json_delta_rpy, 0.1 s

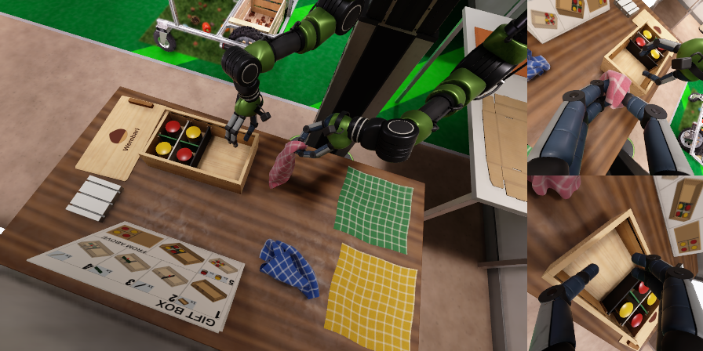R 388 -351 160, 52 -4 -85, 77 -39 50, 46, tips 0 -32 145, 12 31 147, -12 31 147. L 405 -165 253, 28 -67 -69, -77 -59 26, 0, tips 0 5 146, 12 -6 148, -12 -4 147. Base. Camera 777 -179 813, -41 -8 -91, -34 94 7

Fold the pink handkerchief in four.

{"right": {"position": {"x": -1.7, "y": -5.2, "z": 0.4}, "rotation": {"roll": -1.0, "pitch": 0.0, "yaw": 0.3}, "grip": 0.37}, "left": {"position": {"x": -0.8, "y": -5.6, "z": -7.5}, "rotation": {"roll": 0.3, "pitch": -0.3, "yaw": -0.5}}}
